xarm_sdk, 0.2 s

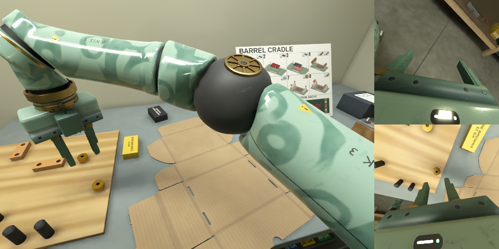R 534 128 979, 0 -1 -100, 51 -86 1, 38. L -113 357 383, -86 -8 -51, -27 91 31, 110. Base. Head -14 34. Camera 224 -22 1234, 80 -20 -56, -25 -97 0
right.set_servo_cartesian([534.4, 128.4, 978.7, 179.6, 0.0, 30.4])
right.set_gripper_position(297)
left.set_servo_cartesian([-112.8, 357.3, 383.3, 148.7, -53.5, -137.6])
left.set_gripper_position(850)
base.move(0.0, 0.0, 0.0)
head.move(-14.2, 34.3)

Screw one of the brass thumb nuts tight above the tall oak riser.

right.set_servo_cartesian([534.8, 128.6, 939.1, 179.6, 0.0, 30.1])
left.set_servo_cartesian([-112.6, 357.2, 383.3, 148.7, -53.5, -137.6])
